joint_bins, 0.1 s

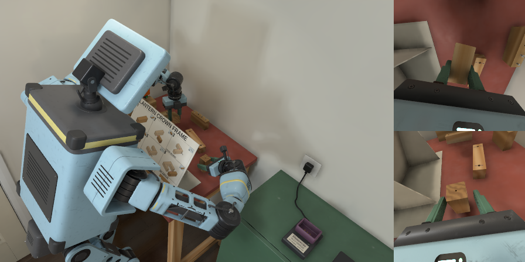R joints 73 47 -70 84 -53 54 -81, 513 -148 49, 1 87 -50, 100 -1 0, 64. L joints 123 25 -114 84 -72 71 -54, 542 124 134, -2 -7 -100, 95 -31 0, 37. Torso joints 460. Base. Camera -239 -782 1072, 55 52 -65, 73 -67 8

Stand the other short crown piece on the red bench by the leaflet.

128 128 128 128 128 128 128 149 126 131 135 127 137 126 127 63 128 128 128 128
